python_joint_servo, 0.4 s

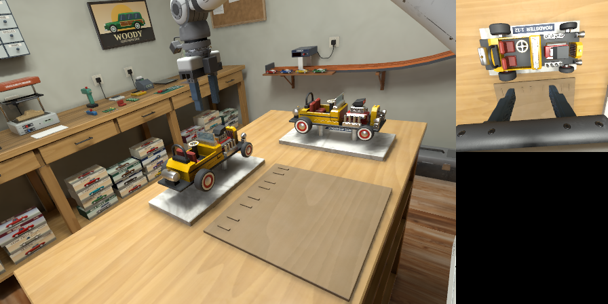R joints 7 41 63 0 76 -8, 714 -85 270, 0 0 -100, 2 -100 0, 55. Torso joints 543. Camera 213 403 451, 62 -66 -43, -77 -62 -15
arm.servo_j([0.130, 0.720, 1.102, 0.004, 1.324, -0.146])
arm.gripper.move(0.055)
torso.move(0.543)

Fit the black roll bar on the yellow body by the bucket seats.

arm.servo_j([0.129, 0.722, 1.100, 0.005, 1.324, -0.145])
arm.gripper.move(0.102)
